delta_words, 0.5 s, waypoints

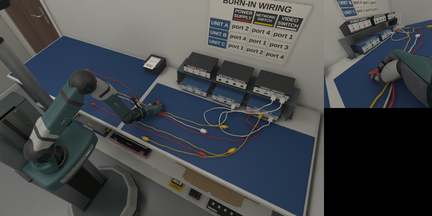R -122 947 783, 15 52 84, 98 0 -18, 1, tips 16 36 125, 16 58 126, 6 44 69. Base. Camera 1819, -8 78 62, 100 10 0

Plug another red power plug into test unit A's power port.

R right 55 up 80 near 6 cw 1 close 1t500509497i502490497m500500494 B500500500
